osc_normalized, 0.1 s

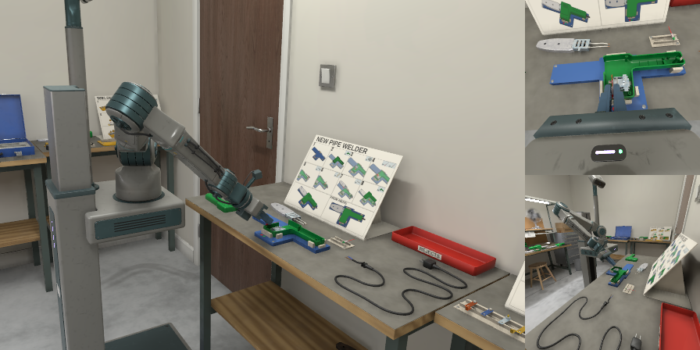R 381 -287 59, 76 3 -65, 4 -100 0, 4. Base. Camera -381 -1398 575, 53 80 -26, 84 -54 4

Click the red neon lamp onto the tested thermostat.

[-0.001, 0.003, -0.012, 0.000, 0.000, 0.000, 0.99, 0.000, 0.000, 0.000]
